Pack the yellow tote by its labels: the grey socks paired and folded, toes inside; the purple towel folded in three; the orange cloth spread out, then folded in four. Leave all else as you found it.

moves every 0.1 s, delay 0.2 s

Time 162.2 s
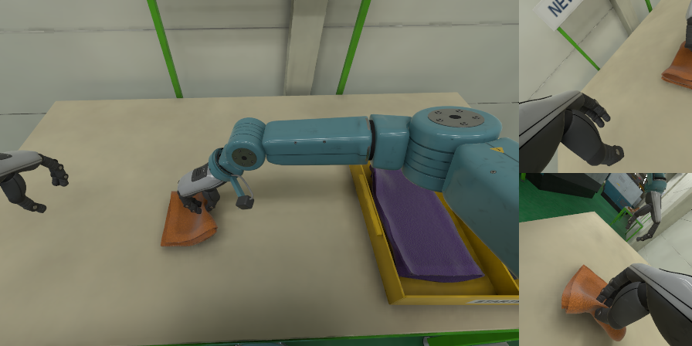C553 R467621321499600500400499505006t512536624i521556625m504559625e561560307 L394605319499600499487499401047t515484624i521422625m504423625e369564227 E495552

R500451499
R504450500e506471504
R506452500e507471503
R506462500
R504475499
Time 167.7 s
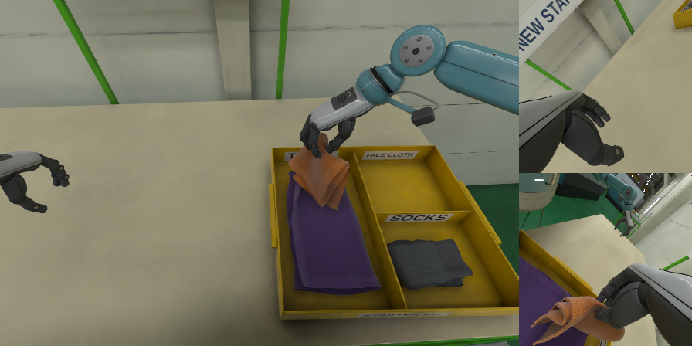C553 R534594339500600500400500500006t513536624i521556625m504558624e608547293 L394605319500600499487499401047t515484624i521422625m504423625e369565227 E495552

R549510508
R546513505500499502500
R541515503500500503500
R538517501500500503500
R535517500500500503500
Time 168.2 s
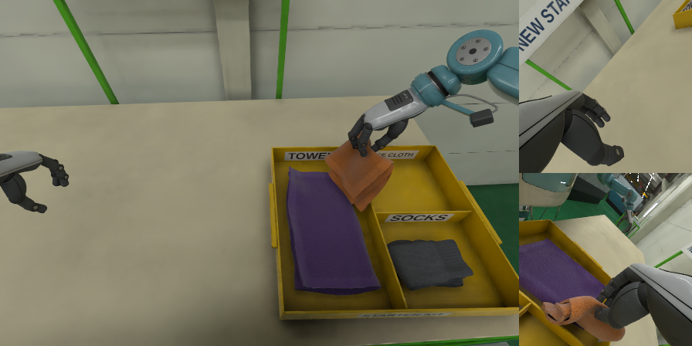C553 R560599343496600500400496498006t513536624i521556625m504558624e616548284 L394605319500600499487499401047t515484624i521422625m504423625e369564227 E495552

R533518500500500503500
R530518501500500503500
R529518501
R528518501e500502499
R526518500
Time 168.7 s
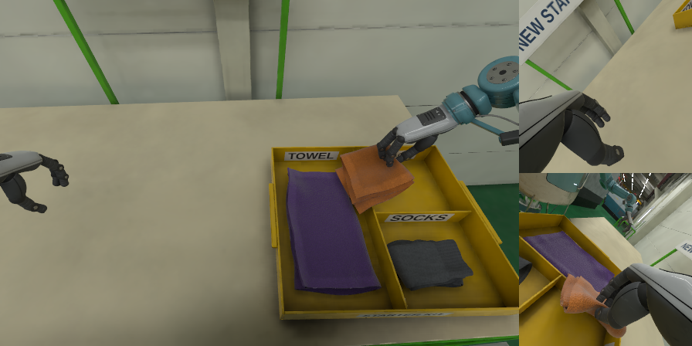C553 R577608343490600500400490498006t513536624i522556625m504558624e619552279 L394605319500600499487499401047t515484624i521422625m504423625e369564227 E495552

R525517501500500499500
R523518500500500497500
R521518500500500494500
R519519500500500491500
R517520501500500490500
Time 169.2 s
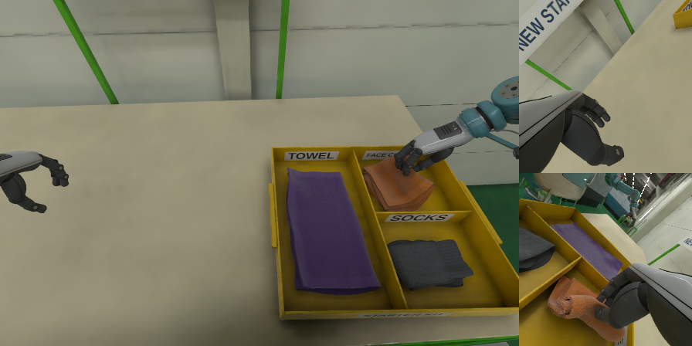C553 R591618343493600500400493498006t513536624i522556625m504558624e618554280 L394605319500600499487499401047t515484624i521422625m504423625e369564227 E495552

R514520501500500489500m501497499
R510519500500500489500
R506517500500500489500
R504513500501500491500
R503509500501500494500
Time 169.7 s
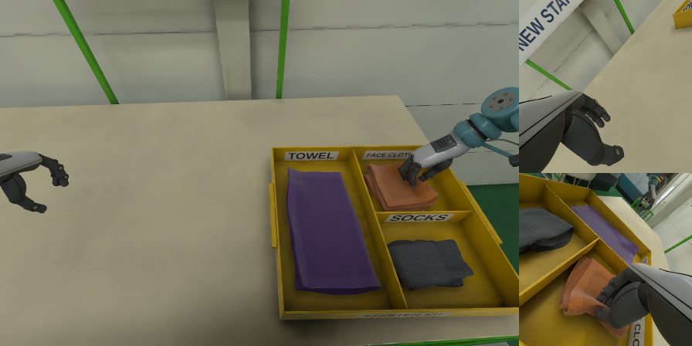C553 R599628344511599500401511498006t513536624i521556625m504558624e617556281 L394605319500600499487499401047t515484624i521422625m504423625e369564227 E495552

hold
hold
R501502500
hold
hold
R500500500
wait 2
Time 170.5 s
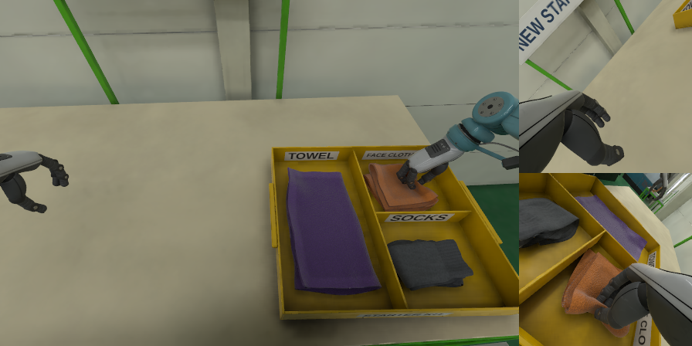C553 R600631344518598501402518498006t513535624i521555625m505558624e617556281 L394605319500600499487499401047t515484624i521422625m504423625e369564227 E495552

hold
R500500500
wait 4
Rt504513496i499493498m500499500
Rt503502499i499503500m500506501
Rt502489500i500514500m500513501
Rt502485500i500517500m500515501
Rt502484500i500517500m499514501
Rt501491500i500514500m499511501
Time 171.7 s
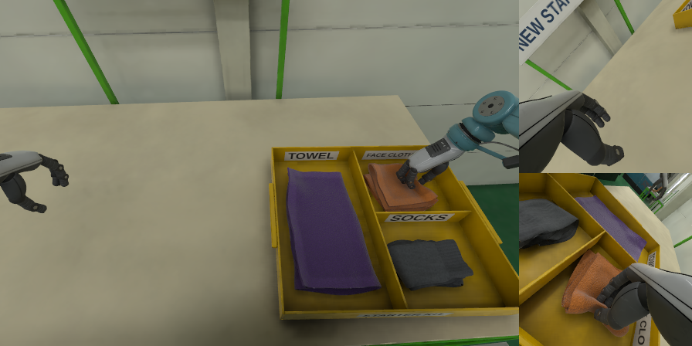C553 R600630344518598501402518498012t513533624i521559625m505561624e617556281 L394605319500600499487499401047t515484624i521422625m504423625e369564227 E495552

Rt500497500i500511500m499508501
Rm500506501
R500502500i500506501
R502504500t500501500i500504501m500502501
R504503500i500503501
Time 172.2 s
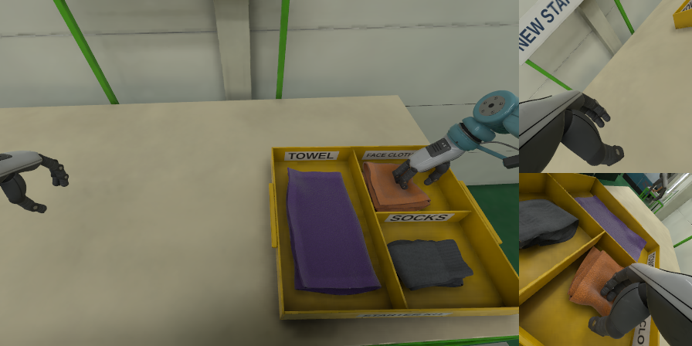C553 R600630344518598501402518498042t515519624i521576624m504576625e617556281 L394605319500600499487499401047t515484624i521422625m504423625e369564227 E495552

R507500500i500501501m500500501
R509495500i500500501m500499501
R509488499499500499500i500498501m500497501
R505479499i500497500
R502469500i500496500m500497500
